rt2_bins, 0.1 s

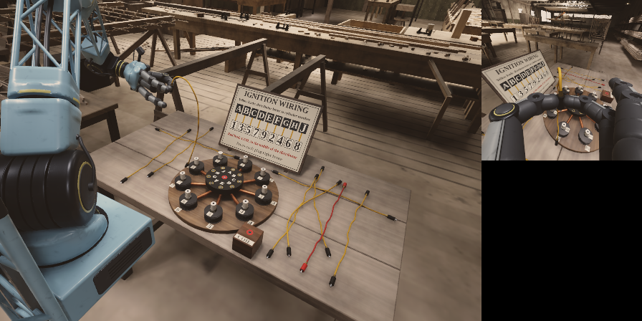R 679 233 1232, 33 -90 -27, -94 -35 2, 5, tips 0 -17 156, 30 95 177, 0 12 159, -30 94 176. Base. Camera -124 -454 1621, 75 35 -56, 46 -88 6

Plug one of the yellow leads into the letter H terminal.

0 115 123 114 122 125 125 255 128 128 128 128 128 128 128 128 128 128 128 128 128 128 128
